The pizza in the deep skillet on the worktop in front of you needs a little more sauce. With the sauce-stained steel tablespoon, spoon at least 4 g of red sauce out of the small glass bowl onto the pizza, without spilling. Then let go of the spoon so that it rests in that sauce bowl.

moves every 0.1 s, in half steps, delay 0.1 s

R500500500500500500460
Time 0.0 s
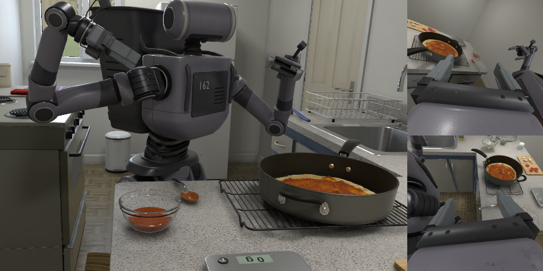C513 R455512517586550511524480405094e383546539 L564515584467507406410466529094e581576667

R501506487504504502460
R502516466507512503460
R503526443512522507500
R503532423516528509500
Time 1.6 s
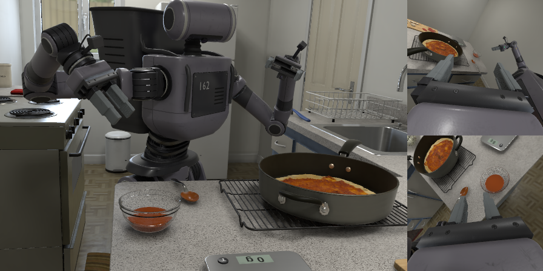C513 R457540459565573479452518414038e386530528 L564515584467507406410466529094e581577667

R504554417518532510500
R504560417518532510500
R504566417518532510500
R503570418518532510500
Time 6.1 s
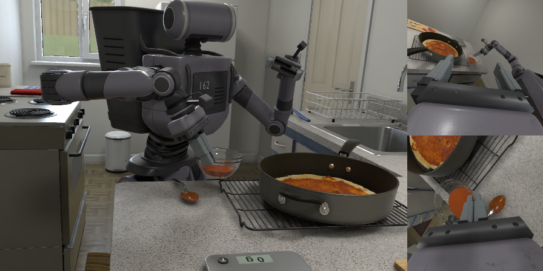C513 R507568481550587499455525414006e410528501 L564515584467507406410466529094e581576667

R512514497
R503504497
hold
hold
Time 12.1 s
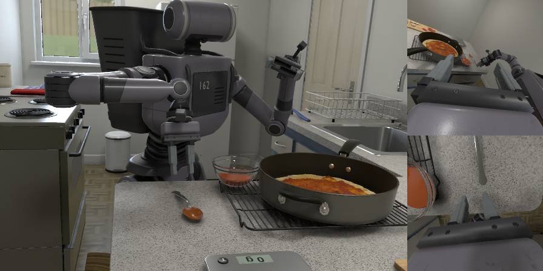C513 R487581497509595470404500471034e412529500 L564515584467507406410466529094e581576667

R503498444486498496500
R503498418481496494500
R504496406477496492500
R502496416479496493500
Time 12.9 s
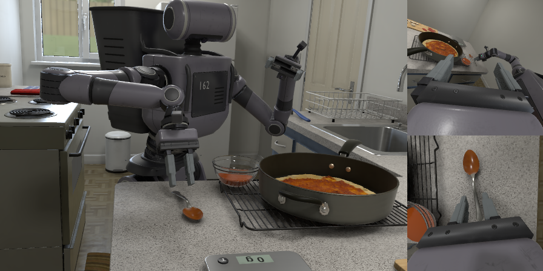C513 R488580473516587453406500467034e408527502 L564515584467507406410466529094e581576667

hold
hold
R501504498
R503508499
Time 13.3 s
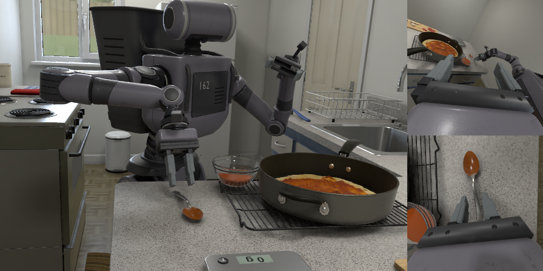C513 R488580473516587453406500467034e408527502 L564515584467507406410466529094e581576667

R503512497500502500500
R503512497
R503512499500502500500
R503510499
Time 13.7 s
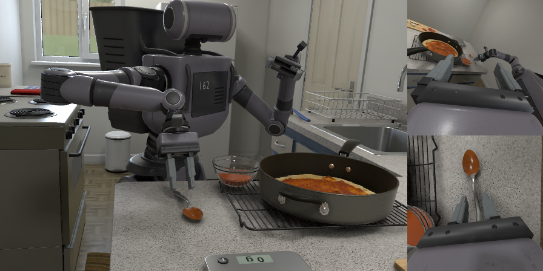C513 R489583472516587453405500468034e409527502 L564515584467507406410466529094e581576667

R503510499
R503510499
R501512498500502500500
R500512500
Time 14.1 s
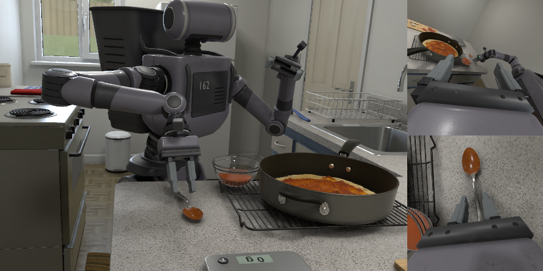C513 R489585472516587452405500469034e410528501 L564515584467507406410466529094e581576667

R500512500
R500512500
R500512500
R500510500
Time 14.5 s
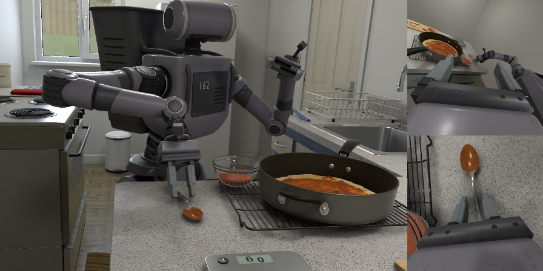C513 R489587472515587452405500469034e410528501 L564515584467507406410466529094e581576667

R500510500
R500500500
hold
hold
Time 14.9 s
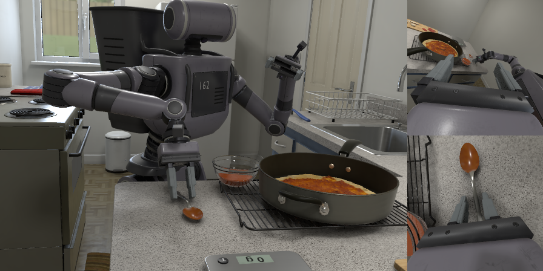C513 R489588472515586452405500469034e410528501 L564515584467507406410466529094e581576667

hold
hold
hold
R500498500500500500466
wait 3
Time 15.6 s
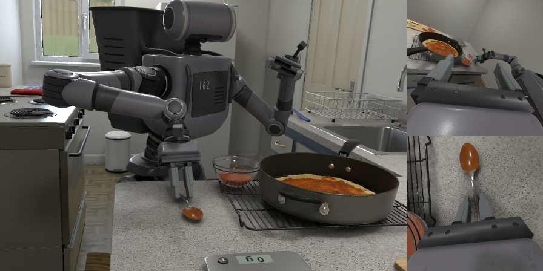C513 R489588472515587452405500469011e410528501 L564515584467507406410466529094e581576667

hold
R500496500
R500478500504500502500
R500454500508500501500
R500426500510500502500
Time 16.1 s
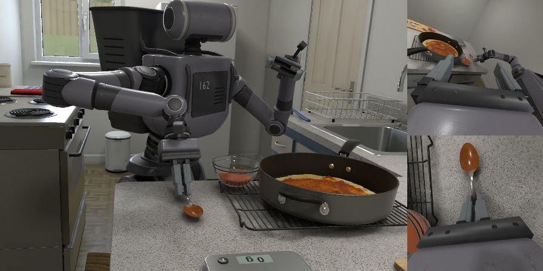C513 R489585472515588454405500469010e410528501 L564515584467507406410466529094e581576667

R499408502514500504500
R508402512515500505500
R517408527517502505500
R532434551517506505500
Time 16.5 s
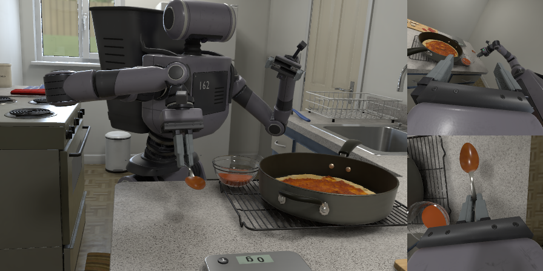C513 R491566473512592463405501470010e412528499 L564515584467507406410466529094e581576667

R548458574515510505500
R556476586515512505500
R559482589516512503500e600502467
R559484589516512503500e595486478 Le500500500
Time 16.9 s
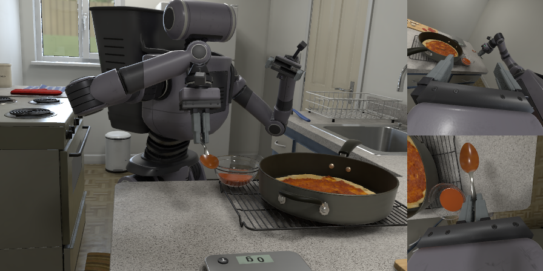C513 R501557489507596473403501477010e429531492 L564515584467507406410466529094e581576667

R559482589514510502500e592470486 Le500498500
R557482589514510502500e586456494
R556486586516512503500e577452499
R551510568523510503500e557464503
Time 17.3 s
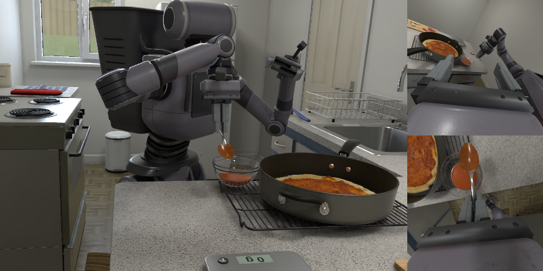C513 R513554508503599483401501485010e448526488 L564515584467507406410466529094e581576667

R542536549527508503500e534490502
R523548521523504502500e509512500
R508542501517502501500e492516499
R501524494e487510499
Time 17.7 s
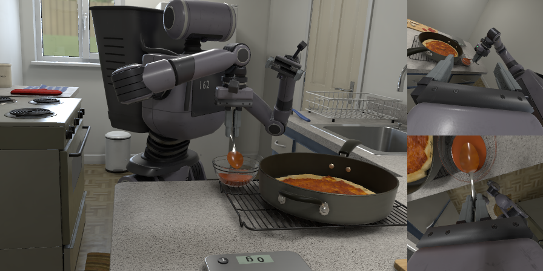C513 R520561516500600500401500490010e457522488 L564515584467507406410466529094e581576667

Re494504499
hold
R500500500
hold
R500504500
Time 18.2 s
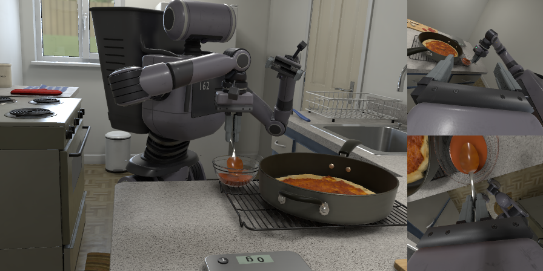C513 R520563515500600502400500490010e455523488 L564515584467507406410466529094e581576667

R500508500
R500510500
R500508500
R500508500
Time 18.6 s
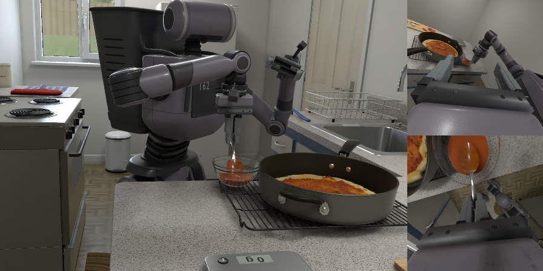C513 R520564516500600502400500490010e455524488 L564515584467507406410466529094e581577667

R500510500
R501510498
R501508498
R500508500
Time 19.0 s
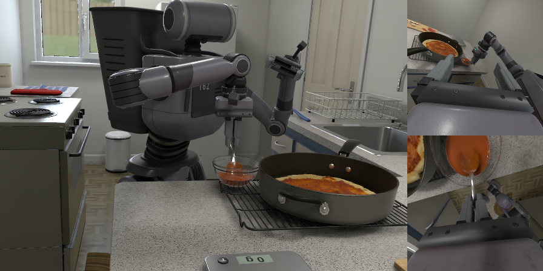C513 R520566515500600502400500490010e455525488 L564515584467507406410466529094e581577667

R500510500
R500510500
R500508500
R500508500
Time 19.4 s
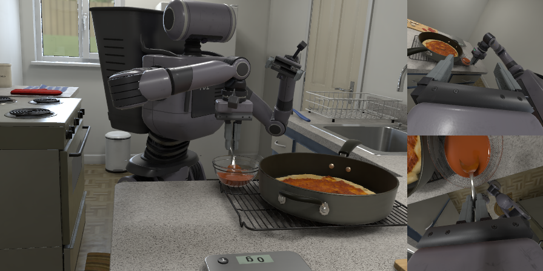C513 R520568515500600502400500490010e455526488 L564515584467507406410466529094e581577667

R500508500499498502500
R500510500
R500500500500500500500
hold
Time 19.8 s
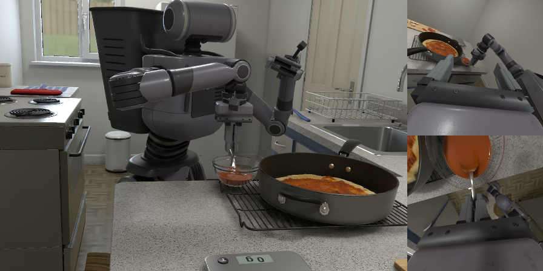C513 R520570515499600501401499490011e455526488 L564515584467507406410466529094e581577667

hold
hold
hold
hold
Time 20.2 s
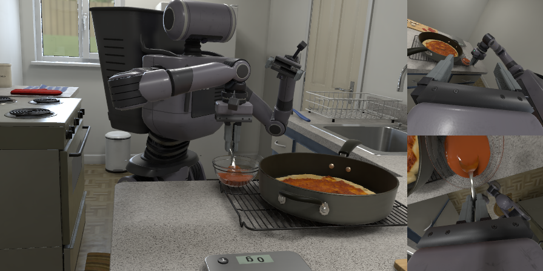C513 R520569515500600501401500490010e455526488 L564515584467507406410466529094e581577667

R500502500
R500504500
R500504500
hold
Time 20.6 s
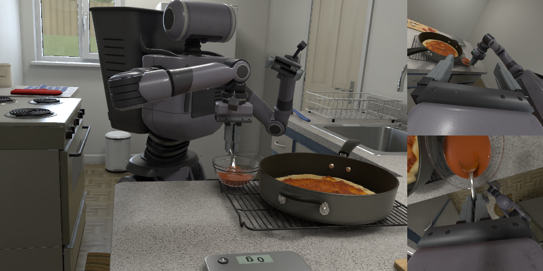C513 R520569515500600501401500490010e455526488 L564515584467507406410466529094e581577667

hold
hold
R501430503479500497500
R518370499458500497500e553424513
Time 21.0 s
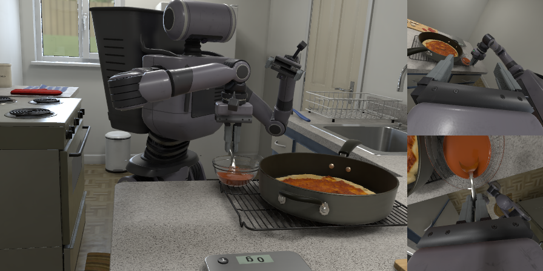C513 R520569515499600500400499490010e455526488 L564515584467507406410466529094e581577667

R586394479456500496500e589394531
R653462451470500498500e614414544
R668500436e615456546
R648506443499500497500
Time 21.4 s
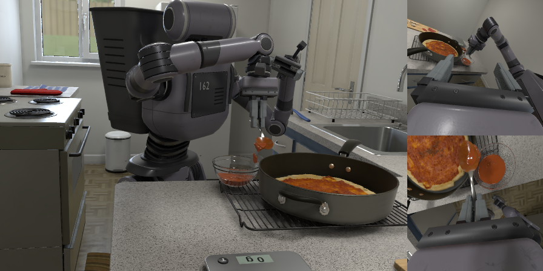C513 R541552509501597475401499490010e472509494 L564515584467507406410466529094e581576667

R619506452510500498500
R576504466524500500500
R533500475536500503500
R509496480542500503500
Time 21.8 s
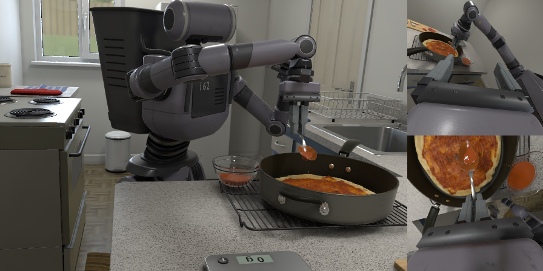C513 R562553500501599486400499490010e490509502 L564515584467507406410466529094e581577667

R502494481545498502500
R501494483542498503500
R498492484533500504500
R498492490523500503500
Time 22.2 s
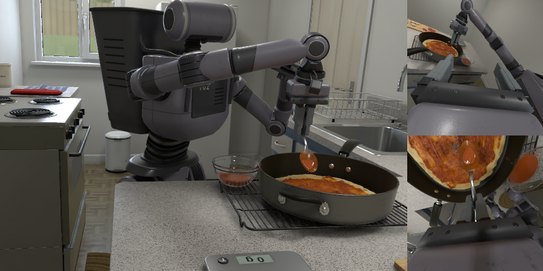C513 R562551496498598517401500490010e495513504 L564515584467507406410466529094e581577667

R498490495513500501500
R499492497
R499492502496500500500
R499496506487500499500
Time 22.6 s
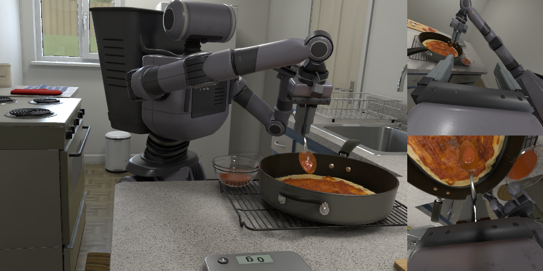C513 R562550495497597525401500490010e498513507 L564515584467507406410466529094e581577667

R500498509481500498500
R499500513475500498500
R495500515471502496500
R488498517469502495500
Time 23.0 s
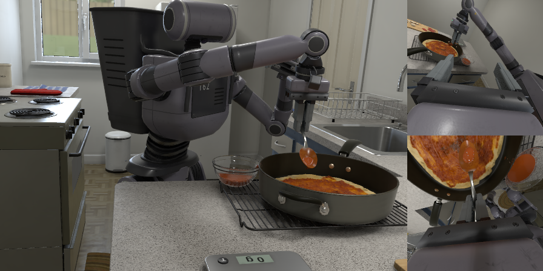C513 R562549497498599510401499490010e495511504 L564515584467507406410466529094e581577667

R474494519475500498500
R452494525485500500500
R431494528496500500500
R412494536
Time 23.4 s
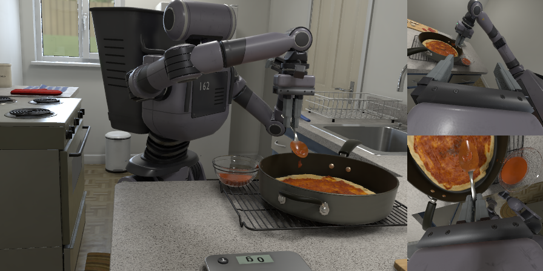C513 R555548502500600494400500490010e486509500 L564515584467507406410466529094e581577667

R402494540
R398494543
R399498541e419500480
R402512538
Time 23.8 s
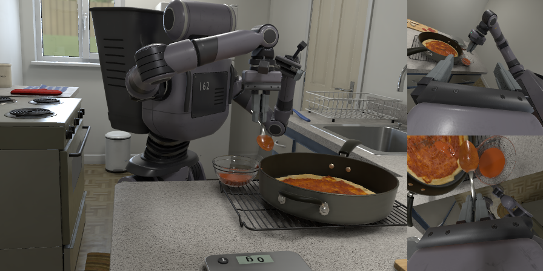C513 R534547510501600495400500490010e470510493 L564515584467507406410466529094e581577667

R416534531504500502500
R451570518507500503500
R481590503510500502500
R497582497508498501500
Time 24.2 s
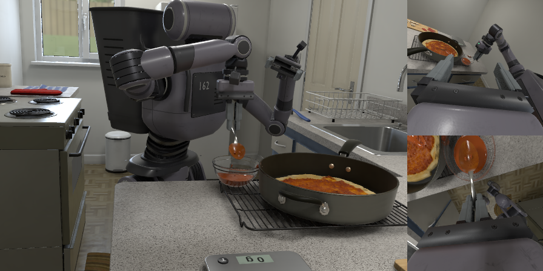C513 R520557516500600498400500490010e456514490 L563515584467507406410466529094e581577667

R499560497506498501500
R501538498
R501524498
R500512500
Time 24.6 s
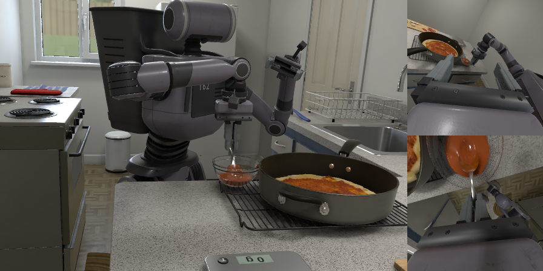C513 R520569515500600502401500489010e454520489 L564515584467507406410466529094e581577667

hold
hold
hold
hold
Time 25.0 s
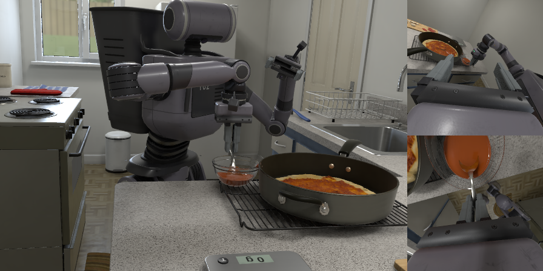C513 R520570515500600502401500489010e454521488 L564515584467507406410466529094e581577667

hold
hold
hold
hold
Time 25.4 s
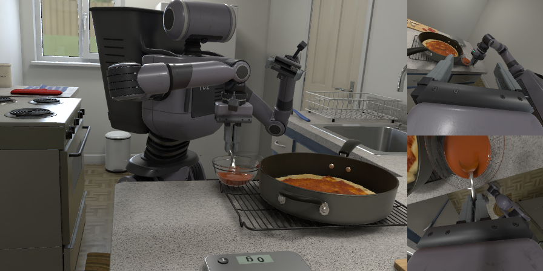C513 R520570515500600502401500489010e454521488 L564515584467507406410466529094e581577667

R524424495475502498500e537452510
R554360487454502495500e575412524
R604386472459502495500e601410538
R646460451475502498500e619450543
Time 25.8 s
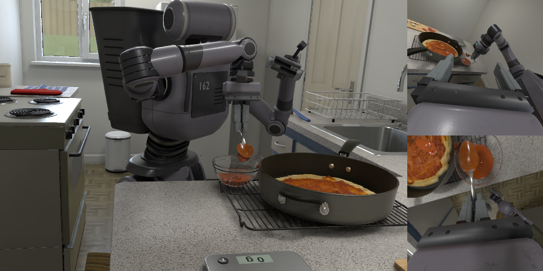C513 R528552513502598482401500490010e461512491 L564515585467507406410466529094e581576667

R665500437486500498500e628484547
R649510445496500498500e612504547
R616512455507500499500
R566510468522500499500
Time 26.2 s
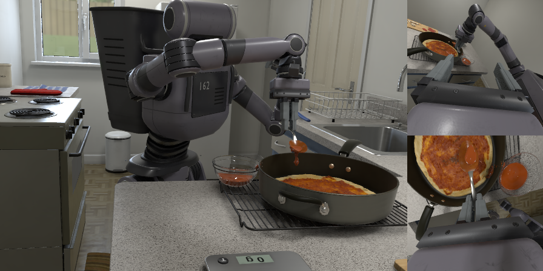C513 R559552502501597476400499491010e486506501 L564515584467507406410466529094e581576667

R528504477535498500500
R506496481543498501500
R502492481546500505500
R501494483541500505500
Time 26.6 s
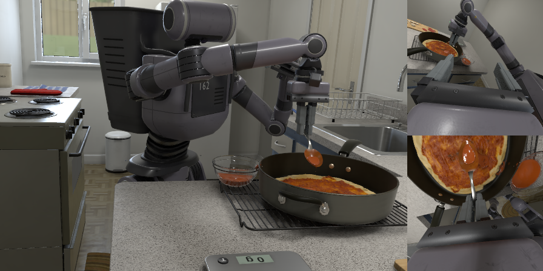C513 R565552497500600502400500490010e494510504 L564515584467507406410466529094e581576667

R498496486533500504500
R496494489523500502500
R497494492515500500500
R500494496508500501500
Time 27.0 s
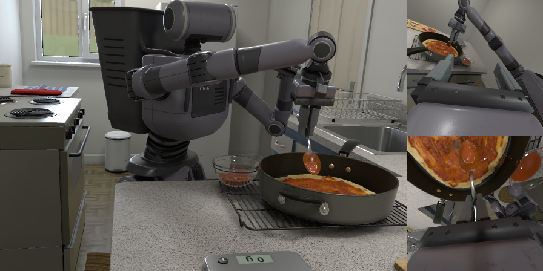C513 R564551494498597524400500491010e500512509 L564515584467507406410466529094e581576667

R501494498502500501500
R501494503496500500500
R500496504489500500500
R499498508483500499500
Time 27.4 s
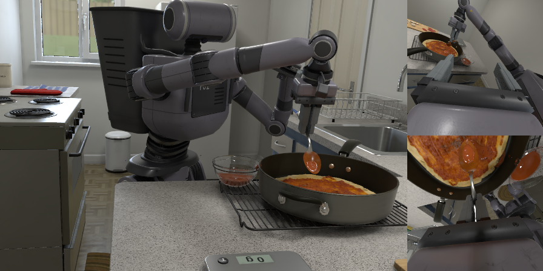C513 R564549494497597524400500490010e502512510 L564515584467507406410466529094e581576667

R498500510477500497500
R497500512473500497500
R496500514469502495500
R490498518470502498500
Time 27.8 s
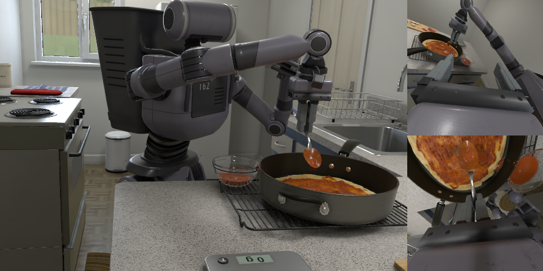C513 R564550496499600507400500490010e496510506 L564515584467507406410466529094e581577667

R476498520475500498500
R454496526486500498500
R431494528
R410492535502500501500
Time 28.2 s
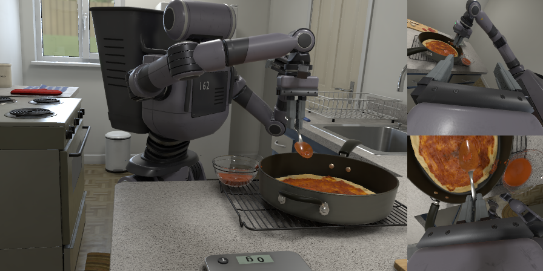C513 R557549501501600491400500491010e488508501 L564515584467507406410466529094e581577667

R399492541
R394492543504498502500
R394494543
R396506542505500502500e420508482
